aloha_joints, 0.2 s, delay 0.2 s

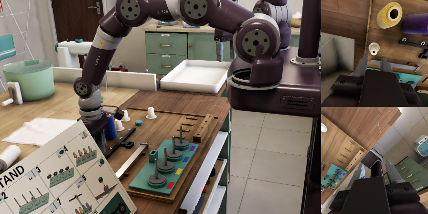R joints 48 0 43 111 1 26 -11, 251 -397 269, 0 2 -100, -61 -79 -1, 62. L joints 6 60 19 70 0 31 -5, 524 233 109, -1 0 -100, 1 -100 0, 39. Torso joints 910. Base. Camera -40 1059 650, 35 -86 -38, -93 -36 -4
[0.098, 1.040, 0.340, 1.229, 0.001, 0.543, -0.090, 0.42, 0.839, 0.007, 0.754, 1.936, 0.019, 0.458, -0.200, 0.66, 0.910, 0.000, 0.000, 0.000]

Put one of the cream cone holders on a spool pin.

[0.099, 1.101, 0.346, 1.190, 0.001, 0.507, -0.091, 0.42, 0.895, 0.029, 0.724, 1.895, -0.005, 0.508, -0.282, 0.66, 0.910, 0.000, 0.000, 0.000]
